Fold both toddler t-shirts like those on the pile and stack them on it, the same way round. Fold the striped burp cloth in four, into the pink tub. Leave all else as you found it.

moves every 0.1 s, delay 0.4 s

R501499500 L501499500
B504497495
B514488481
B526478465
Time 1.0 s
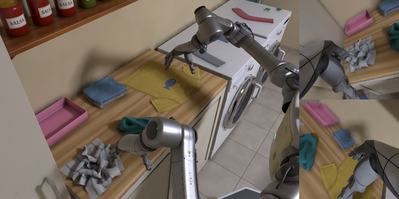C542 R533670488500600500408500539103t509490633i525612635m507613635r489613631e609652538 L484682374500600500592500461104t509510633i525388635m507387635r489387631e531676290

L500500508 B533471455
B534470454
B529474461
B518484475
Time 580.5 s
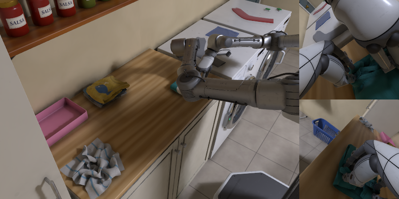C542 R572722532496600494438492422013t516535634i524565635m507565635r489565632e675677565 L553721551495600494437493422014t516466635i525436636m507436635r489436631e541664449

R502498500508500494500t500499500i500501500m500501500r500501500 L502499499508500493500t500501500i500499500m500499500r500499500
R502497500507500495500t499496500i500504500m500504500r500505500 L502500500507499495500t499504500i500496500m500496500r500497500
R502498501506500495500t500499500i500501500m500501500r500501500 L502499501506499496500t500502500i500499500m500499500r500499500
R502498501505500496500t499496500i500504500m500504500r500504500 L502498500505500496500t499505500i500496500m500496500r500495500
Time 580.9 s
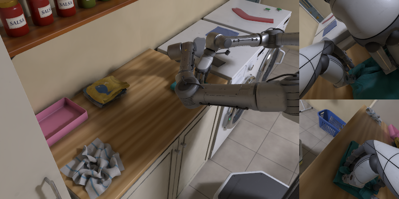C542 R573721533505600505437507422019t516533635i525569635m507568635r489569632e670673566 L554721552505600506437508422017t516466634i525433635m507432635r489432631e540669444

R502498501504500496500t500499500i500501500m500501500r500501500 L503498500505500496500t500502500i500499500m500499500r500499500
R502497501504500497500t499496500i500504500m500504500r500504500 L503498501505500496500t499504500i500496500m500496500r500496500
R502497501505500497500t500499500i500501500m500501500r500501500 L503497501504500497500t500501500i500499500m500499500r500499500
R503497501505500496500t499496500i500504500m500504500r500504500 L503496501504500497500t499504500i500496500m500496500r500496500
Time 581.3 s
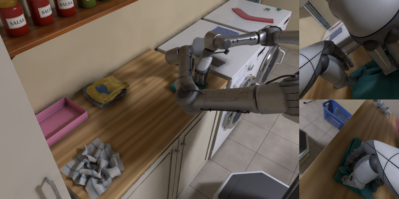C542 R574721534513598516439521424025t515530635i525571635m507571635r489572632e665670567 L555721553513598517439521424024t515470634i525429635m507429635r489429631e541673440

R503498501504500496500t499494499i500506500m500506500r500506500 L503496501504500496500t499506500i500494500m500493500r500494500
Rt499491499i500508500m500509500r500509500 L502498500503500498500t499509500i500491500m500491500r500491500
Rt499493500i500506500m500506500
R501499499
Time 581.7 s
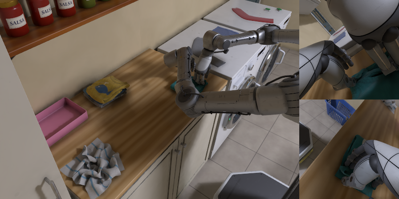C542 R575720535518596523440529426031t515527635i525575635m507575635r489575632e663668567 L556720554518596523440530425031t515473634i525426636m507426635r489425631e542676439

Rr500501500
hold
R500499499
hold
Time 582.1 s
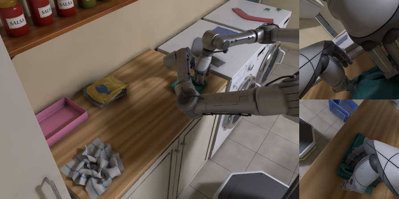C542 R576719536521594526441533427047t513519634i525582635m507583635r489584632e661667567 L556720555521594527441534427047t513481634i525417636m507417635r489417632e542677438

R500498499 L500498499
R501495499 L501495499
R501493499 L501492499
R501492499 L500491498
R500493499 L500492498
R500493499 L500493499
R500493499500500501500 L501493499500500501500
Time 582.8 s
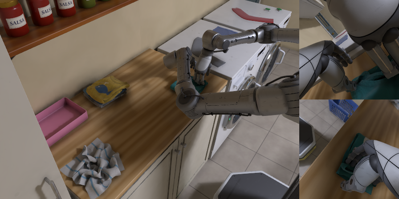C542 R576719536521594526441533427049t513517634i525583635m507583635r489584632e661667567 L556719555521594527441534427049t513482634i525416636m507416635r489416631e542677438

R501493499499499505500 L501492498498500504500
R501493499498499507500 L501492498497499507500e494488503
R502493498497499508500 L501492497497499509500e493487502
R500493497497499509500 L500493496497499509500e495489502
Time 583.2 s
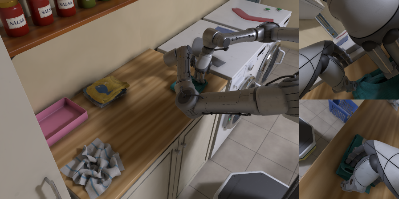C542 R576716536521594526441533427049t513517634i525583635m507583635r489584632e661665568 L556716555521594527441534427049t513482634i525416636m507416635r489416631e541676438

R500494497497499509500 L499493496497499509500
R499494497497499508500 L499493495497500508500
R499494496497499508500 L498494494497500508500
R498494496497500508500 L497494494498499508500
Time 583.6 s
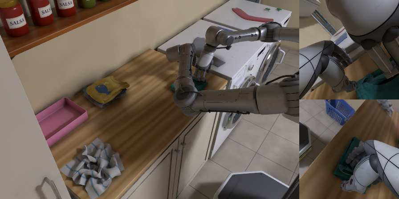C542 R576713536512596523439526425049t513517634i525583635m507583635r489584632e665666569 L556713554513596524439526425049t513482634i525416636m507416635r489416631e539672438

R498494496497500509500 L496494493497499509500
R498495495497499509500 L497494492497499509500
R498495495497499508500 L497494493497499508500
R498496495497499506500 L497496494497500506500
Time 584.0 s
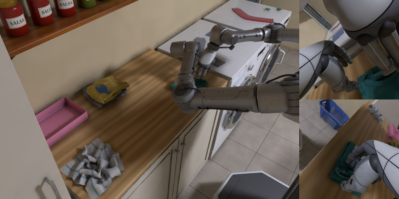C542 R575711535500598519438514423049t513517634i525583635m507583635r489584632e671668569 L555711552500598519437515423049t513482634i525416636m507416635r489416631e536668438

L498497496499500503500
R500499499500500501500
hold
hold
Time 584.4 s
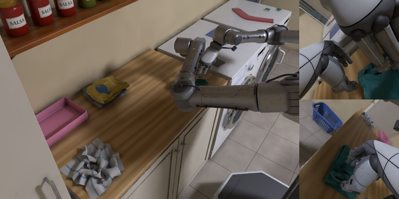C542 R573709533487598514437503422049t513517634i525583635m507583635r489584632e676671569 L553709550487598515438503422050t513482634i525416636m507416635r489416631e535665437

R500505498499500501500i500501500m500501500 L500505498
R499511498r500501500 L500511497t500501500i500499500m500499500r500499500
R499513498498500501500 L499513497
R499512498498500501500 L499511498
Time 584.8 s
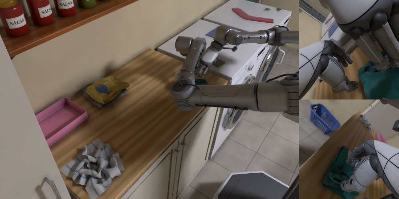C542 R572708533484598513437500422049t513517634i525583635m507583635r489584632e677672569 L552708549485598514438501422050t513482634i525416636m507416635r489416631e534664437

R499511498498500501500 L499511497
R499510498499500501500t500499500i500501500m500501500 L500511497499500499500m500499500
R500510498499500501500 L499510497
R500509499498500501500r500501500 L499509498t500501500i500499500r500499500
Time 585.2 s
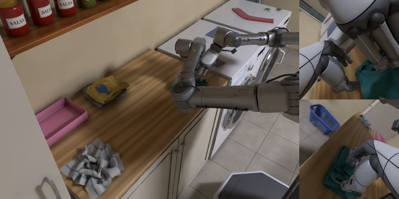C542 R572712532483598511438498422050t513517634i525584635m507584635r489585632e678674568 L552712549485598513438501422051t513483634i525416636m507416635r489415631e535666436

R500508499498500501500t500499500 L500508498
R500507499498500501500 L501506499
R500507498 L500506499
R500506498 L500506498
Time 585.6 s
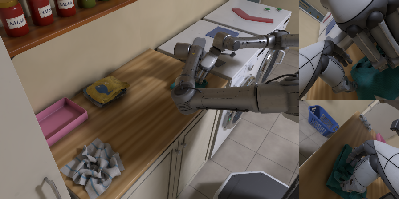C542 R571717532482598508438495422051t513517634i525585635m507585635r489585632e679677566 L551717548486598512438501422051t513483634i525416636m507415635r489415631e536668436

R500506498 L500506498
R500505498 L500505498
R500505498 L500505498
R500504499 L500505498
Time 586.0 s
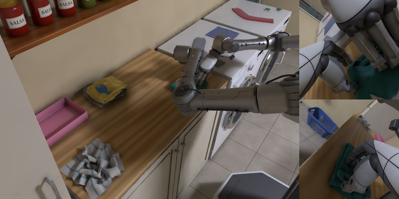C542 R571721532481598505438492422052t513516634i525585635m507585635r489586632e680679565 L551721548486598513438501422053t513484634i525415636m507415635r489414631e537670436

R500504499 L500504499
R500504499 L500503499
R501503499 L500503498
R501502499i500501500 L500503498
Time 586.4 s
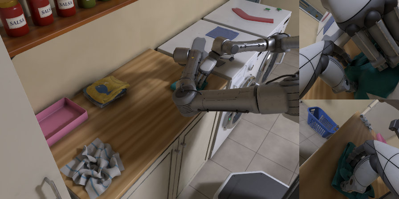C542 R571724532481598505438492422052t513516634i525585635m507585635r489586632e680680564 L551724548486598513438501422053t513484634i525415636m507415635r489414631e537671436

R500502499 L500503499t500501500
Rm500501500
hold
Ri500501501
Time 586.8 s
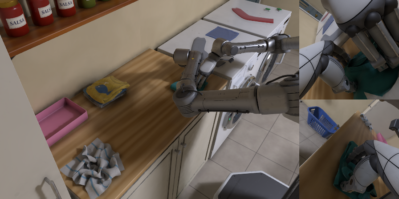C542 R571725532480598505438492422052t513516634i525585635m507585635r489586632e680681564 L551725548485598513438501422053t513484634i525415636m507415635r489414631e538672436

hold
hold
Rm499500500
hold
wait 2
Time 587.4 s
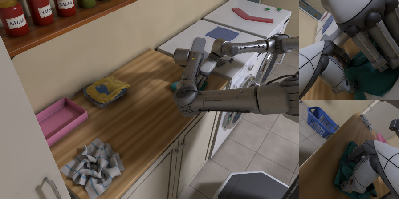C542 R571725532480598505438491422053t513516634i525585636m506586635r489586632e681681564 L551725548485598512437500422053t513484634i525415636m507415635r489414631e538672436

hold
hold
Rm501501501
Ri501502500
Lt500499500
hold
hold
Ri500502500
hold
hold
hold
Rm500500499
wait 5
Rm499500501
hold
hold
hold
Lt500500501
hold
Rm501500500
hold
hold
hold
Rt500501500i500500501m500499500r500498500 L499503498t500498499i500501500r500503500
R499501498t501508499i500496500m500497499r500494500 L498503497t501492499i499505500m500502500r500506500
R498501497t501520497i499490499m500494499 L497503496t501481497i499510499m500505499
R498502497t503531493i499483497m500490498r500495500 Lt503470493i499516497m500509498r500504500
R499502498t503531490i499480496m500489498r500495500 L499502497500500498500t503464489i499519495m499512497r500504500
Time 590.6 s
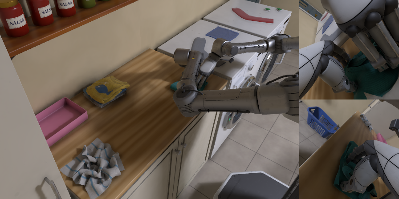C542 R571725532480598505438491422053t513516634i525586635m507586635r489586632e680681564 L551725548485598512438500422053t513484635i525415636m507415635r489414631e538672436

R499501498500500500500t501519494m500490499r500493500 L499502498t502476492m499510498r500506500
R500501498t498503500i500492499r500492500 L498501498t499492499i500508499m500507500r500508500
R500501498t498497502i500496500 L498500497t498502502i500505500m500503501r500507500
R499501497500500500500t497494503i500499500m500498500r500498500 Lt498505503i500503501r500506500
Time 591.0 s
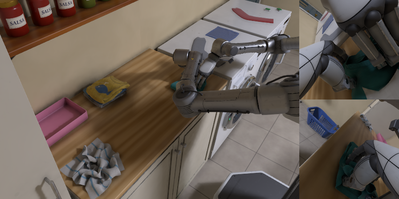C542 R570725531480598505438491422027t516535632i524577635m507579634r489580632e680681563 L550725547485598512438500422030t516469632i524425634m507420634r489420631e537672435

Rt497488504i500502501m500500501r500501500 L498501497t498505502m500501501r500504500
R499502497499500500500t497486504i501505502m500502502r500502500 L498501497t498506502i500501500m500500501r500501500
R499501497t498491503i501504502m500501502r500500499 L497502497t498509503i500499500r500498500
R498501497499500500500t499496501m500500501r500499500 L497502497t498511504i500498501m500499501r500497500
